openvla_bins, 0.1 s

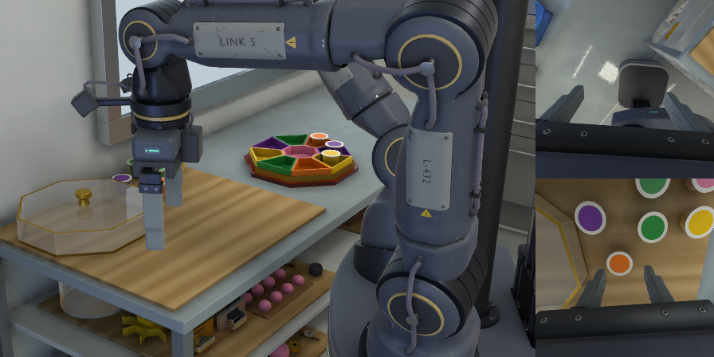R -210 -30 1666, 0 92 39, 57 -32 76, 52. L -123 46 1014, -1 92 39, 7 -39 92, 110. Base. Camera 705, 2 -92 -39

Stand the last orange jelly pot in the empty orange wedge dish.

127 131 128 128 128 128 120 128 128 128 128 128 128 255 128 128 128
